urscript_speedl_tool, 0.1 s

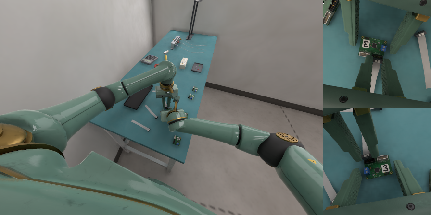R 42 508 357, -10 67 73, 99 0 13, 55. L 27 490 389, 2 99 -13, -99 0 -12, 16. Camera 526, 0 80 60, 100 0 0

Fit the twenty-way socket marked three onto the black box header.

speedl(in_tool([0.000, 0.000, 0.000, 0.00, 0.00, 0.00]), a=5) # right
rq_move(129) # right
speedl(in_tool([0.000, 0.000, 0.000, 0.00, 0.00, 0.00]), a=5) # left
rq_move(255) # left
